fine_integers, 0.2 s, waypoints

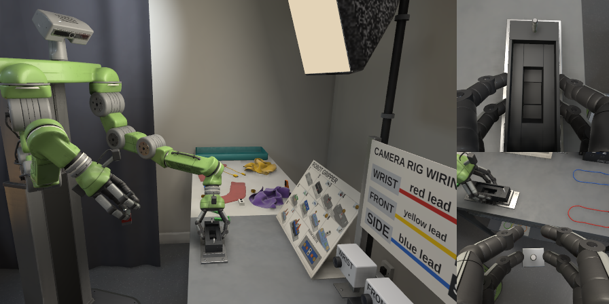R 539 -350 270, 54 38 -75, 57 -82 0, 19, tips 18 -18 146, 18 18 147, -18 20 147, -18 -19 147. L 663 -34 35, 17 -45 -88, -93 -36 1, 52, tips 18 34 146, 18 -34 146, -18 -34 146, -18 34 146. Base. Camera 972 -977 604, -25 94 -25, 96 26 2
53859,-35003,27044,-26297,-8265,-9888,1949,1842,-1785,14650,1842,1764,14672,-1842,1988,14683,-1842,-1945,14659,66286,-3400,3529,23041,-15756,5836,5191,1842,3385,14598,1842,-3405,14605,-1842,-3410,14604,-1842,3382,14610,0,0,0

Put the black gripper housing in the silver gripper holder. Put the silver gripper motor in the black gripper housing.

53852,-35001,27058,-26297,-8265,-9888,1998,1842,-1798,14654,1842,1845,14709,-1842,-1720,12684,-1842,1631,12734,66199,-3379,3336,23044,-15756,5801,5229,1843,3499,14599,1842,-3520,14608,-1842,-3525,14606,-1842,3493,14612,6,19,1
